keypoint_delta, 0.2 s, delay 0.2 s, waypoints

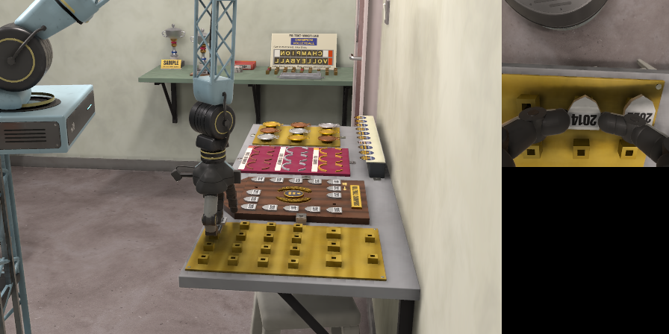R -91 623 1459, 0 100 4, 12 -4 99, 29, tips 0 -29 158, 30 107 170, 0 24 160, -30 112 167. Base. Camera 651, 0 30 95, 100 0 0

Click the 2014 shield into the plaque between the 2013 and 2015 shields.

R534479520502499515499500487t500504499i500496502m500496499r500491505 B501500500
